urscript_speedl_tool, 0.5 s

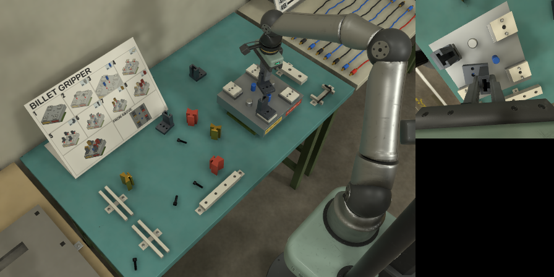R 195 1064 994, 0 100 0, -41 0 91, 18. Base. Camera 1251, 0 82 57, 100 0 0

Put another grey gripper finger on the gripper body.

speedl(in_tool([-0.127, -0.064, 0.027, 0.01, -0.01, -0.65]), a=5)
rq_move(255)
set_base([0.000, 0.000, 0.000])
